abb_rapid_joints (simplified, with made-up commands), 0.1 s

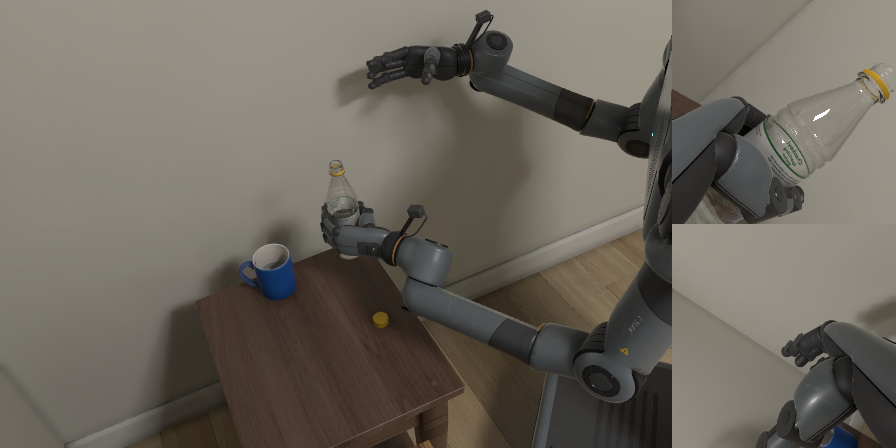R joints 5 21 9 102 -83 45 -153, 578 -172 384, 20 98 9, 98 -20 -1, 96, tips 17 -13 122, 29 106 124, 6 107 125, -18 107 121. L joints 7 5 -17 80 -130 -7 -133, 650 14 187, 64 -77 -1, -77 -64 1, 26, tips 16 -22 123, 26 -69 124, 6 -61 125, -14 -67 121. Torso joints 513. Camera 204 855 987, 36 -66 -66, -92 -38 -13
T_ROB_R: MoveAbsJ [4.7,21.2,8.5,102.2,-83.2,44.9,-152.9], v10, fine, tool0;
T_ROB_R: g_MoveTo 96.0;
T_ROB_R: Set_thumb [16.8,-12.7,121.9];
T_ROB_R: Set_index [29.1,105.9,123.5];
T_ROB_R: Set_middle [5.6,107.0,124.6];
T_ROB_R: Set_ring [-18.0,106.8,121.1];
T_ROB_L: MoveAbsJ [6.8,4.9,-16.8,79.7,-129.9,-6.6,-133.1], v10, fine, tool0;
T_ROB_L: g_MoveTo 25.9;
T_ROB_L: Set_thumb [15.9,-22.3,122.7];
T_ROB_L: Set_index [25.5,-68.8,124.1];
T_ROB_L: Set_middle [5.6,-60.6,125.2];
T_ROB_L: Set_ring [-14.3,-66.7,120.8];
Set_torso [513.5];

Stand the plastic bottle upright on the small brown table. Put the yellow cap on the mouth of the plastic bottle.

T_ROB_R: MoveAbsJ [4.7,21.3,8.5,102.3,-83.2,44.9,-152.9], v10, fine, tool0;
T_ROB_L: MoveAbsJ [9.2,8.3,-21.9,73.4,-129.7,-14.7,-128.5], v300, fine, tool0;
T_ROB_L: g_MoveTo 11.2;
T_ROB_L: Set_thumb [18.2,-39.0,119.6];
T_ROB_L: Set_index [24.6,-60.3,122.7];
T_ROB_L: Set_middle [5.6,-53.8,123.0];
T_ROB_L: Set_ring [-14.3,-65.0,120.4];
